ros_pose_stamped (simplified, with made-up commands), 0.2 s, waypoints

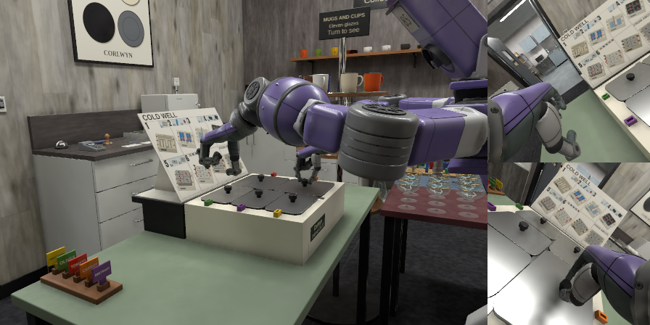R 538 -46 146, 14 1 -99, 98 13 14, 10, tips 16 28 124, 16 62 125, 6 45 63, -10 43 56. L 581 355 242, 17 2 -99, -98 -9 -17, 29, tips 16 -16 107, 16 -78 107, 6 -43 74, -10 -40 66. Base. Camera 69 989 426, 56 -81 -19, -83 -56 -2
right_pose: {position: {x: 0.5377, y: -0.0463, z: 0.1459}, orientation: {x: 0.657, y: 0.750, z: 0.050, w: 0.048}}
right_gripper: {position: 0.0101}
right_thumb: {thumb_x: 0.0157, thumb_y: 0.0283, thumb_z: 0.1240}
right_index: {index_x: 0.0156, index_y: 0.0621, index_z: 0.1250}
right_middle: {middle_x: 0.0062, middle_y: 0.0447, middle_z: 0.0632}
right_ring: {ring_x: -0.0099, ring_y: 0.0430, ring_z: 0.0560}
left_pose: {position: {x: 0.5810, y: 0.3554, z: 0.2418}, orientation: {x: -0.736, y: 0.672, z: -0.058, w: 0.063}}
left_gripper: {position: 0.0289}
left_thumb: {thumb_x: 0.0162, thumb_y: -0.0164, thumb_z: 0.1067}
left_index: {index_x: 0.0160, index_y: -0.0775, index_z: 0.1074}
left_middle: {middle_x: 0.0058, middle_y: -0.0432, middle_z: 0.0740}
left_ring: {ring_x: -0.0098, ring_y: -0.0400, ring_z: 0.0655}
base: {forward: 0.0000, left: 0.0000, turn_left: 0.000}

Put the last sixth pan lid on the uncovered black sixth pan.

right_pose: {position: {x: 0.5377, y: -0.0463, z: 0.1499}, orientation: {x: 0.657, y: 0.750, z: 0.051, w: 0.048}}
right_gripper: {position: 0.0113}
right_thumb: {thumb_x: 0.0159, thumb_y: 0.0276, thumb_z: 0.1240}
right_index: {index_x: 0.0158, index_y: 0.0626, index_z: 0.1250}
right_middle: {middle_x: 0.0061, middle_y: 0.0448, middle_z: 0.0632}
right_ring: {ring_x: -0.0099, ring_y: 0.0431, ring_z: 0.0560}
left_pose: {position: {x: 0.5809, y: 0.3554, z: 0.2419}, orientation: {x: -0.736, y: 0.671, z: -0.058, w: 0.063}}
left_thumb: {thumb_x: 0.0159, thumb_y: -0.0158, thumb_z: 0.1067}
left_index: {index_x: 0.0159, index_y: -0.0773, index_z: 0.1072}
left_middle: {middle_x: 0.0058, middle_y: -0.0436, middle_z: 0.0735}
left_ring: {ring_x: -0.0098, ring_y: -0.0400, ring_z: 0.0656}
base: {forward: -0.0001, left: -0.0001, turn_left: 0.000}
